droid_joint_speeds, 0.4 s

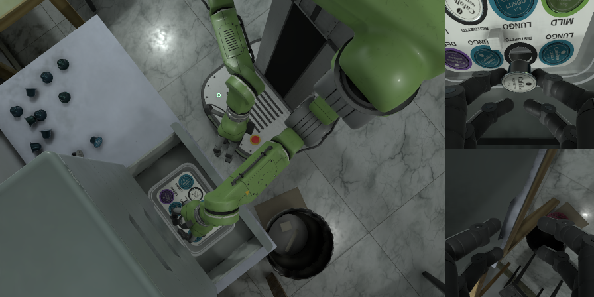R joints -66 -43 53 95 10 -91 -113, 301 116 94, 46 32 -83, -76 -34 -55, 38, tips 18 -27 146, 18 27 147, -18 27 146, -18 -27 146. L joints 5 -27 52 83 36 -95 -74, 531 203 92, 49 -8 -87, 15 99 -1, 23, tips 19 19 147, 18 -20 147, -18 -14 145, -18 12 145. Torso joints 706. Base. Camera 371 177 1230, -5 -6 -100, -78 63 0

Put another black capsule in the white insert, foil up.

[0.00, 0.00, 0.00, 0.00, 0.00, 0.00, 0.00, 0.70, 0.000, 0.000, 0.000, 0.000, 0.000, 0.000, 0.000, 0.000, 0.000, 0.000, 0.000, 0.000, -0.01, 0.13, -0.13, -0.16, -0.06, 0.17, -0.08, 0.93, 0.000, 0.000, 0.000, 0.000, 0.000, 0.000, 0.000, 0.000, 0.000, 0.000, 0.000, 0.000, 0.000, 0.000, 0.000, 0.000]
